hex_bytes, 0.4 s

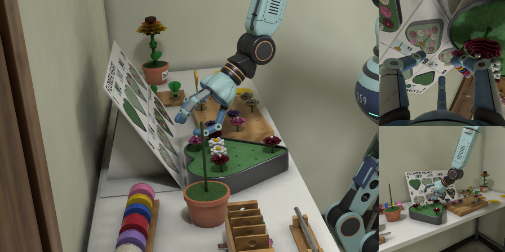R -44 551 1378, -71 61 -35, 49 7 -87, 60, tips 0 -44 146, 21 16 142, -38 22 147. Base. Camera 1442, -3 37 93, 100 8 0

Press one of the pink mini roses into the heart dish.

82A8138138008008005708008008009088587CF800800800800800800
